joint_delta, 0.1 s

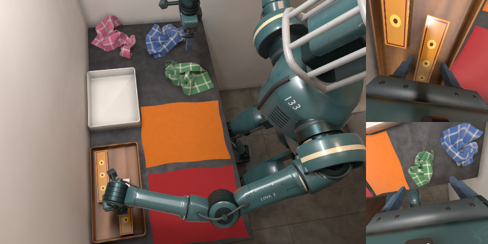R joints -10 115 17 123 114 -82 38, 339 -340 246, 0 0 -100, 0 -100 0, 110. L joints 68 14 -54 40 -127 91 -70, 625 206 38, 0 1 -100, -100 -1 0, 70. Torso joints 322. Camera 511 372 1063, -12 -40 -91, -99 15 6

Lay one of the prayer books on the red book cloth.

L495495497486499486495497
